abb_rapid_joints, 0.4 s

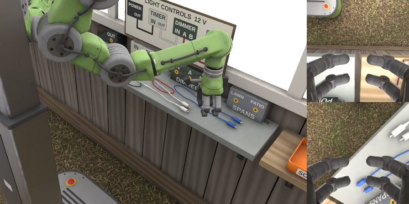R joints 33 -35 78 61 134 128 56, 377 -397 83, 2 -3 -100, 71 70 -1, 25, tips 18 -21 130, 18 21 130, -18 21 130, -18 -21 130. L joints 38 -22 51 85 116 152 -11, 353 409 88, 0 0 -100, 0 100 0, 25, tips 18 21 131, 18 -21 131, -18 -21 131, -18 21 131. Torso joints 745. Base. Camera -416 -766 760, 63 48 -61, 64 -76 7
T_ROB_R: MoveAbsJ [33.3,-35.3,78.1,61.2,133.5,127.7,56.3], vmax, fine, tool0;
T_ROB_R: g_MoveTo 25.3;
T_ROB_R: Set_thumb [18.4,-20.6,130.2];
T_ROB_R: Set_index [18.4,20.7,130.4];
T_ROB_R: Set_middle [-18.4,20.7,130.4];
T_ROB_R: Set_ring [-18.4,-20.7,130.5];
T_ROB_L: MoveAbsJ [37.8,-21.8,51.0,85.4,116.3,152.0,-11.4], vmax, fine, tool0;
T_ROB_L: g_MoveTo 25.5;
T_ROB_L: Set_thumb [18.4,20.7,130.7];
T_ROB_L: Set_index [18.4,-20.8,130.8];
T_ROB_L: Set_middle [-18.4,-20.8,130.8];
T_ROB_L: Set_ring [-18.4,20.9,130.8];
Set_torso [745.2];
Set_base [0.0,0.0,0.0];

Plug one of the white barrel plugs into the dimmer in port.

T_ROB_R: MoveAbsJ [20.9,-32.1,69.7,68.3,129.7,130.5,97.3], vmax, fine, tool0;
T_ROB_R: g_MoveTo 25.0;
T_ROB_R: Set_thumb [18.4,-20.7,130.4];
T_ROB_R: Set_index [18.4,21.0,130.6];
T_ROB_R: Set_middle [-18.4,21.0,130.6];
T_ROB_R: Set_ring [-18.4,-20.9,130.6];
T_ROB_L: MoveAbsJ [37.8,-21.8,51.0,85.4,116.3,152.0,-11.3], vmax, fine, tool0;
T_ROB_L: g_MoveTo 25.8;
T_ROB_L: Set_thumb [18.4,20.7,131.0];
T_ROB_L: Set_index [18.4,-21.1,131.0];
T_ROB_L: Set_middle [-18.4,-21.1,131.0];
T_ROB_L: Set_ring [-18.4,21.1,131.0];
Set_base [0.1,-0.1,0.0];
